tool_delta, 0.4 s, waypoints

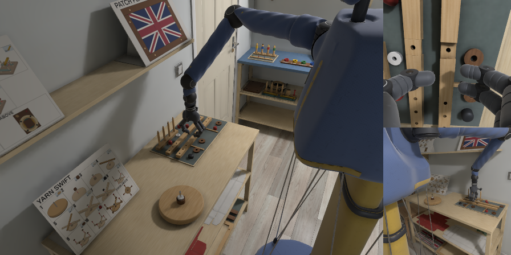R -41 1047 1412, 1 100 0, 88 -1 -48, 36, tips 0 -30 159, 15 28 160, -15 29 160. Base. Camera 1112, -2 58 82, 100 4 0

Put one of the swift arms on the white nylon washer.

R499500541500500500501i500500500m500500500 B500500500
